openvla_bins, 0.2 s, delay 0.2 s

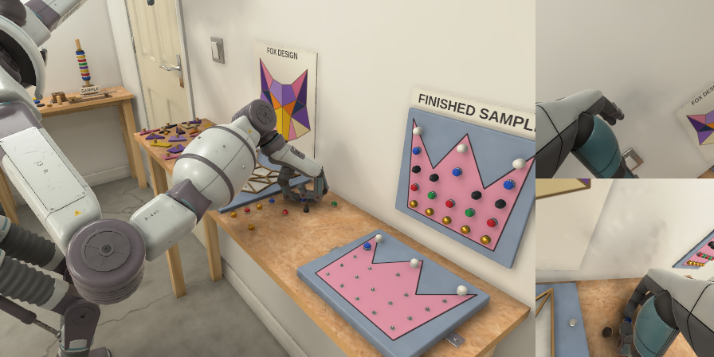R 91 62 981, 3 89 45, 98 7 -20, 1, tips 24 43 133, 27 74 135, 8 55 93. L -284 -560 1114, 33 73 59, -82 53 -20, 119, tips 22 14 152, 30 -130 154, 6 -130 154. Base. Camera 1346, -3 -89 -46

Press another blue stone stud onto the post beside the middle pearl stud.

128 128 128 128 128 128 0 129 134 126 129 123 126 128 128 125 128 128 128 128 128 128 255 128 128 128 128 128 128 128 128 128 128 128 128
